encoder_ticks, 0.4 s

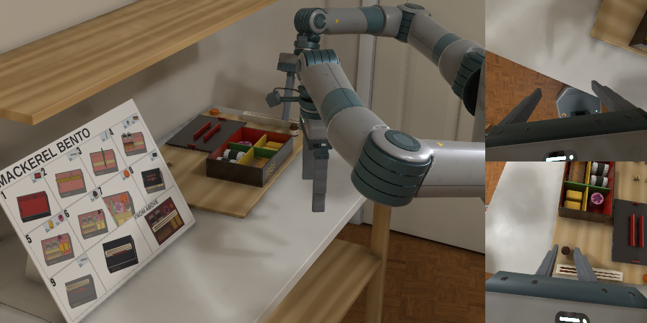R joints 105 87 -95 116 -72 78 -34, 485 -437 61, 19 36 -91, 89 -46 0, 40. L joints 105 28 -85 111 -74 97 -95, 516 83 124, 0 0 -100, 0 -100 0, 128. Torso joints 520. Base. Camera 755 1481 880, -6 -90 -44, -100 7 0
3243,3033,964,3364,1231,2935,1663,40,3238,2369,1085,3313,1211,3147,962,128,520,0,0,2048

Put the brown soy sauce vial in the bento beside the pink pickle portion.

3214,3024,950,3375,1210,2893,1670,40,3238,2369,1085,3313,1211,3147,962,128,520,0,0,2048
